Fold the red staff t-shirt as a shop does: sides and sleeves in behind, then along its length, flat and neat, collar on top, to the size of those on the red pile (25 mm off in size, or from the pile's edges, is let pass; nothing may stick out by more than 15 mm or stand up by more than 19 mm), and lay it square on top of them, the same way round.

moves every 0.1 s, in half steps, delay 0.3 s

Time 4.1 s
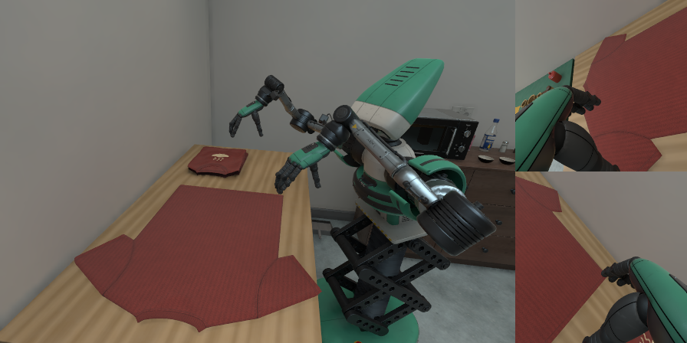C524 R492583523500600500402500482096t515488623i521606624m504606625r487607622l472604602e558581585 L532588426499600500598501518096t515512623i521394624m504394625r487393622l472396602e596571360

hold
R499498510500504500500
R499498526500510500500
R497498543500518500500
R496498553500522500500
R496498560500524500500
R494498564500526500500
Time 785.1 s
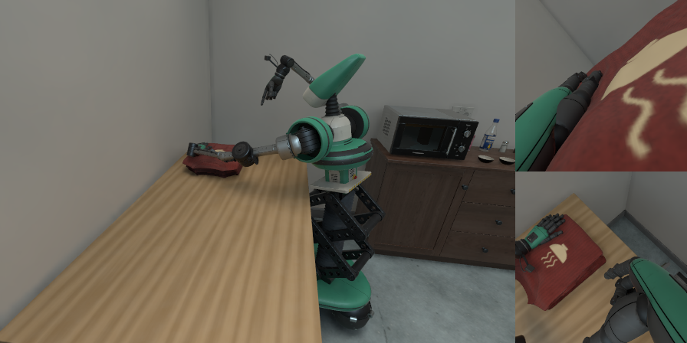C524 R513566628474573436465554576071t515488623i515605624m506543574r490540566l479539559e601559673 L424661636500589545499545411031t556396574i527355594m504346601r482355598l460377585e490615550

hold
L500512500i499501502
L500514500
hold
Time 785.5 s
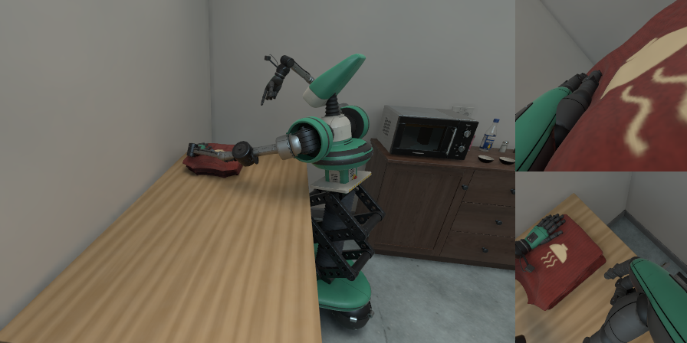C524 R513566628474573436465554576071t515488623i515605624m506543574r490540566l479539559e601559673 L424661636500589545499545411030t556396574i527356596m504346601r482355598l460377585e490615551

hold
L500516500t499500501i500501500m501502502
hold
Li499501501
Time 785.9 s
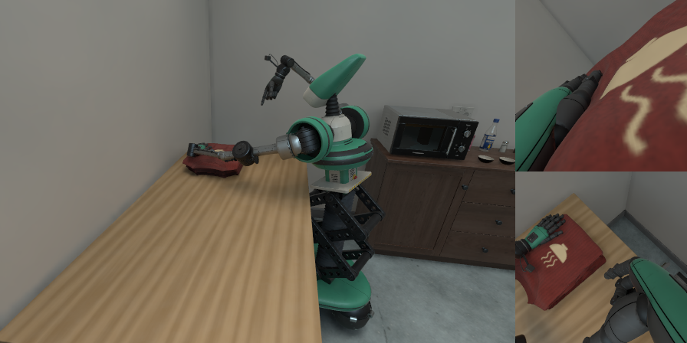C524 R513566628474573436465554576071t515488623i515605624m506543574r490540566l479539559e601559673 L424661636500589545499545411030t556396574i527356597m504346602r482355598l460377585e490615551

Li499501501
Lt501501501
Li500502502
hold
Lt499500501
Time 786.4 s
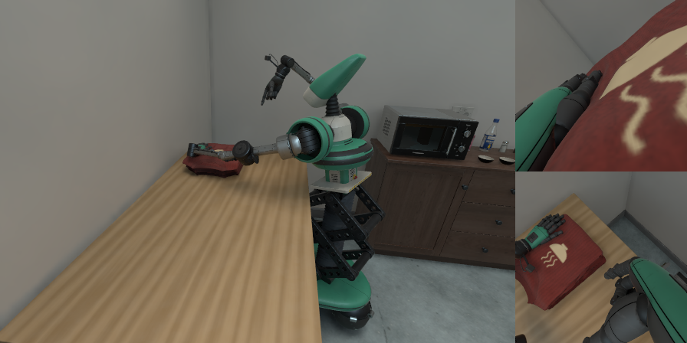C524 R513566628474573436465554576071t515488623i515605624m506543574r490540566l479539559e601559673 L424661636500589545498545411030t556396574i527356596m504347602r482355598l460377585e490614552

Lm500501502
L499504502t498500500
L500506500
L501506498
L504502498i499501501
L504494498
L501486498i499500501
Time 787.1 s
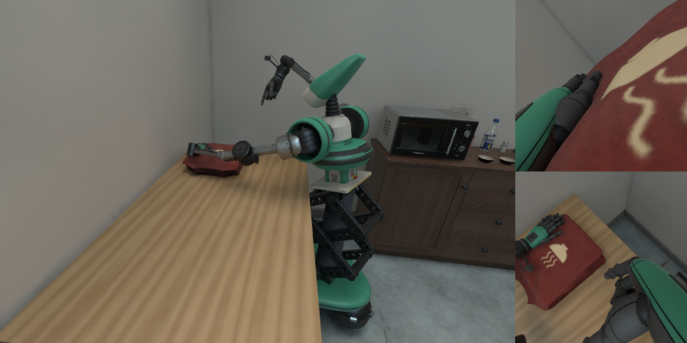C524 R513566628474573436466554576071t515488623i515605624m506543574r490540566l479539559e601559673 L424661636500589545499545411029t555396574i527357597m504347602r482355598l460377585e490614552

L501478498
L501470498i500499499m500501500
L501464498m500499499
L500458500i501500499
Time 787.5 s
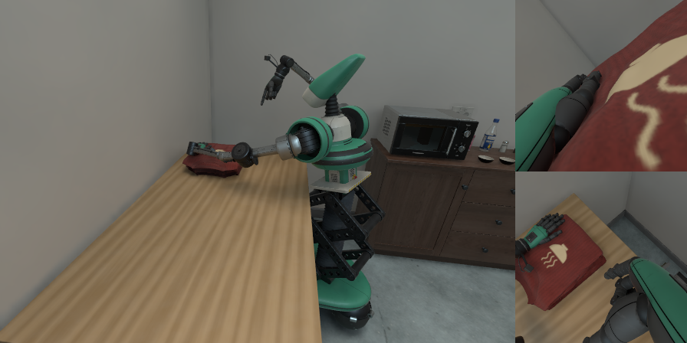C524 R513566628474573436466554576071t515488623i515605624m506543574r490540566l479539559e601559673 L424659636500589545499545411029t555396574i526357598m504347603r482355598l460377585e489616549

L503456497498500499500t500499500
L506456487497498500500m500499499
L511454478496498502500t501500500m500501500
L514452472497498503500
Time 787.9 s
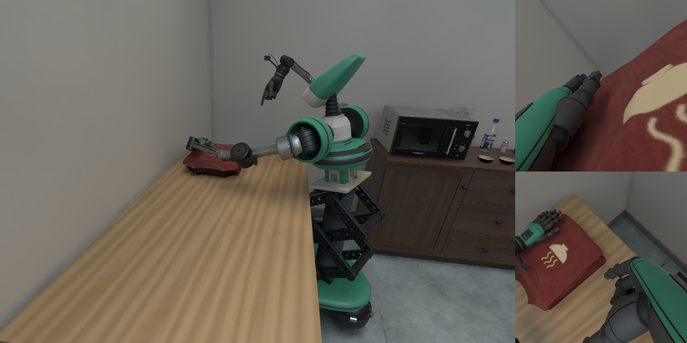C524 R513566628474573436465554576071t515488623i515605624m506543574r490540566l479539559e601559673 L424651636500589545499545411030t555396574i526357597m504346602r482355598l460377585e488615546

L515446471496500502500
L515444468495500503500m500499499e491482447
L516438466495498503500
L520436462495498503500
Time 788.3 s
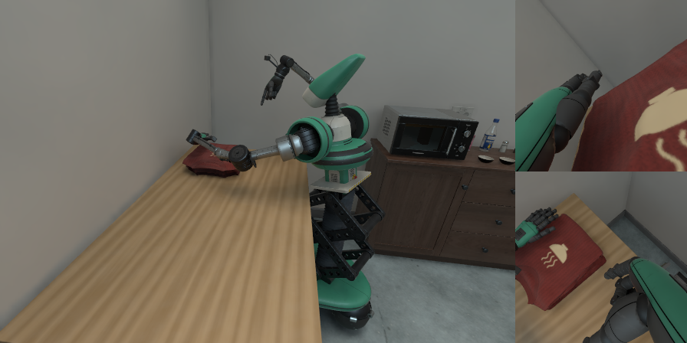C524 R513566628474573436465554576071t515488623i515605624m506543574r490540566l479539559e601559673 L426642632498590543499543410029t556396574i527357597m504347603r482355598l460377585e487615537

L523432459495498503500
L523432456493498505500
L524430452493498505500
L525430450492498503500
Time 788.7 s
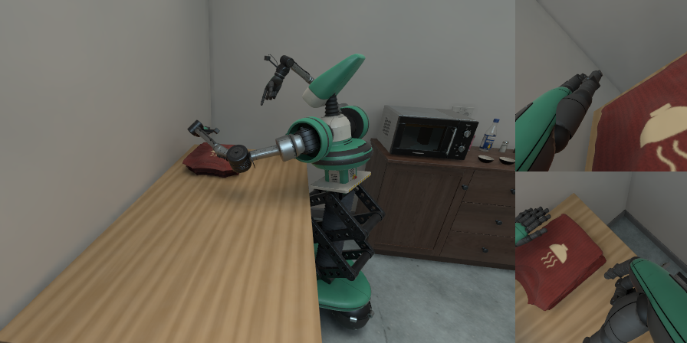C524 R513566628474573436466555576071t515488623i515605624m506543574r490540566l479539559e601559673 L429629625495592540499540408030t556396574i527357597m504346602r482355598l460377585e485611526

L526430446493498505500
L527430444492498506500
L529432443491500508500
L532434443491500508500
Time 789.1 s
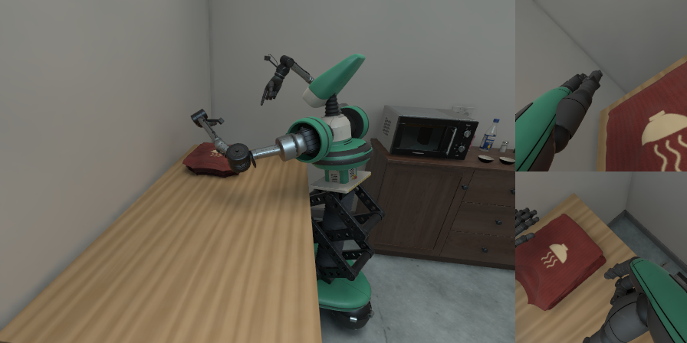C524 R513566628474573436466555576071t515488623i515605624m506543574r490540566l479539559e601559673 L434615615491593535500535406030t556396574i527357597m504346602r482355598l460377585e485606516

L531436440491500508500e511464454
L533438438489500509500
L535440435489502509500
L537442434488502511500
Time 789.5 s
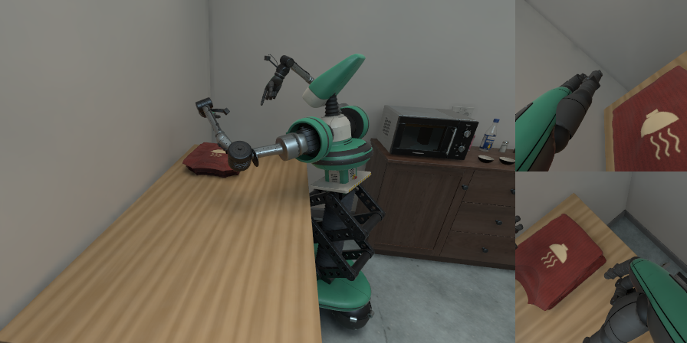C524 R513566628474573436465555576071t515488623i515605624m506543574r490540566l479539559e601559673 L440601603485594530499530405030t556396574i527357597m504346602r482355598l460377585e486600506

L537444434488502511500
L535446435489504512500
L535448435489504512500
L537450434488502511500
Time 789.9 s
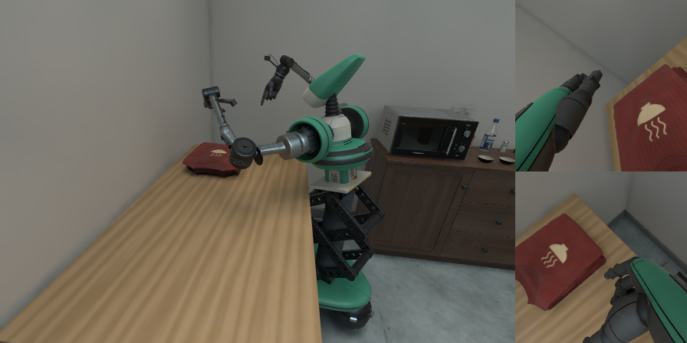C524 R513566628474573436466555576071t515488623i515605624m506543574r490540566l479539559e601559673 L447588589478595522496522403030t556396574i527357597m504346602r482355598l460377585e490593497

L538454435489502509500
L536458438489504509500
L534460440491504511500
L533464441491502511500
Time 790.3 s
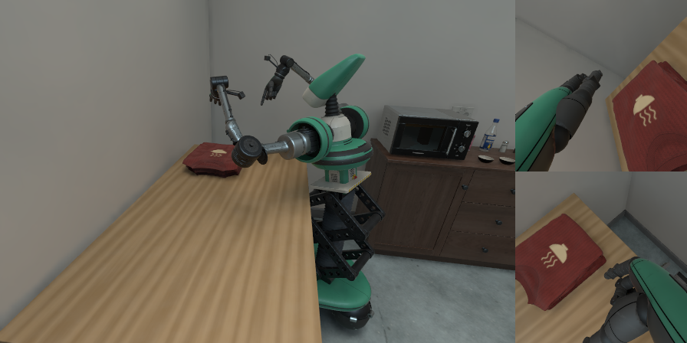C524 R513566628474573436466555576071t515488623i515605624m506543574r490540566l479539559e601559673 L454578576470594516493514401030t556396574i527357597m504346602r482355598l460377585e494589490

L532468445491502508500
L529472448491502508500
L527476454493502508500
L524478457495500506500
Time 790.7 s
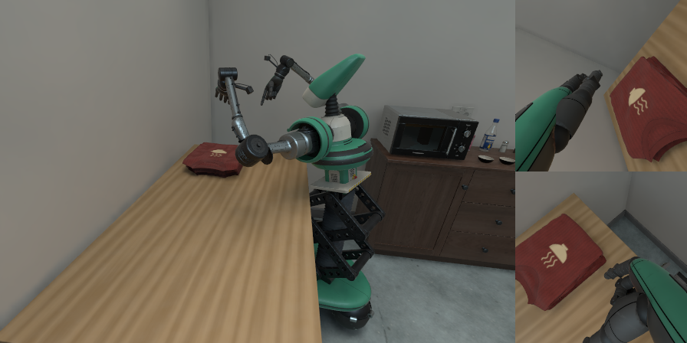C524 R513566628474573436466555576071t515488623i515605624m506543574r490540566l479539559e601559673 L461570564463592511490508401030t556396574i527357597m504346602r482355598l460377585e498585483

L519484469495500503500
L509492484
hold
L500500500500500500500
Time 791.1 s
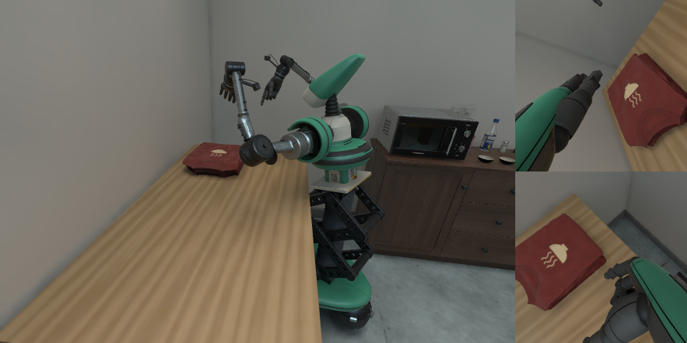C524 R513566628474573436466554576071t515488623i515605624m506543574r490540566l479539559e601559673 L466565554459591507489503401030t556396574i527357597m504346602r482355598l460377585e502583479

L500500500
hold
hold
hold
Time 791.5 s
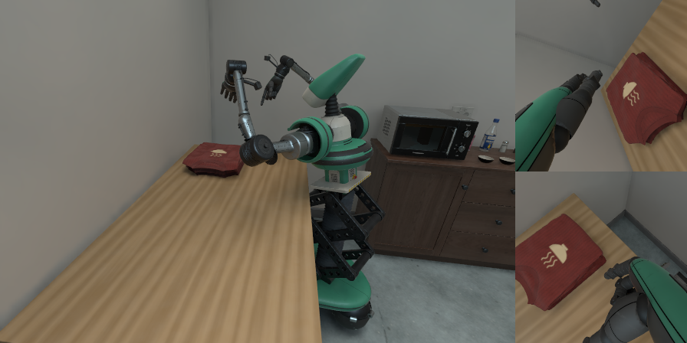C524 R513566628474573436466555576071t515488623i515605624m506543574r490540566l479539559e601559673 L466564553459591506489502401030t556396574i527357597m504346602r482355598l460377585e503583479

hold
hold
hold
hold
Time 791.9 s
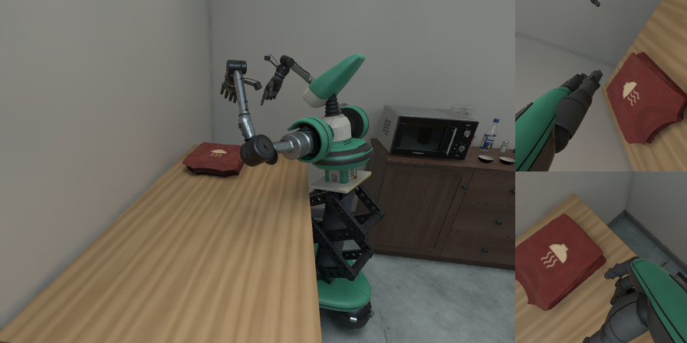C524 R513566628474573436466554576071t515488623i515605624m506543574r490540566l479539559e601559673 L466564553459591506489502401030t556396574i527357597m504346602r482355598l460377585e503583478

hold
hold
hold
hold
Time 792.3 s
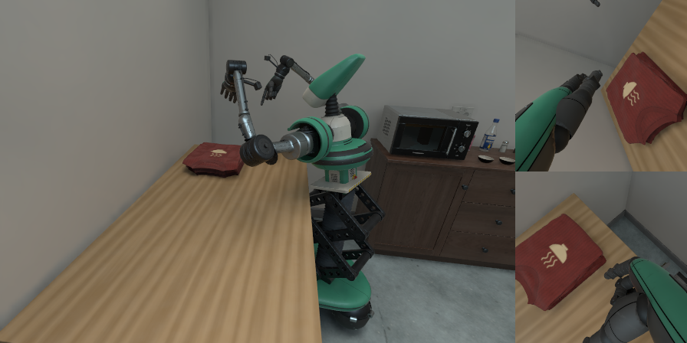C524 R513566628474573436466554576071t515488623i515605624m506543574r490540566l479539559e601559673 L466564553459591506489502401030t556396574i527357597m504346602r482355598l460377585e503583478

done
